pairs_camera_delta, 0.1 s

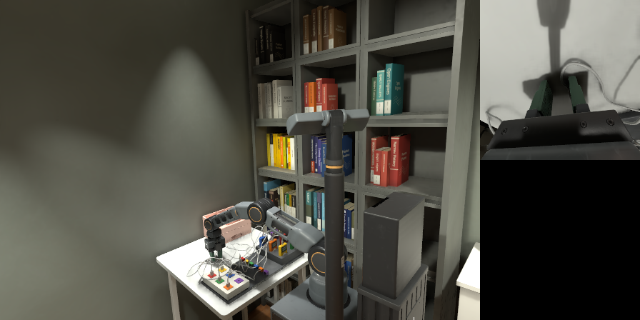R -125 507 1432, 7 98 18, 87 -15 46, 31. Base. Camera 762, -6 -98 -18

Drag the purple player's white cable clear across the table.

grip=+9 | base forward=+0 left=+0 turn_left=+0.0
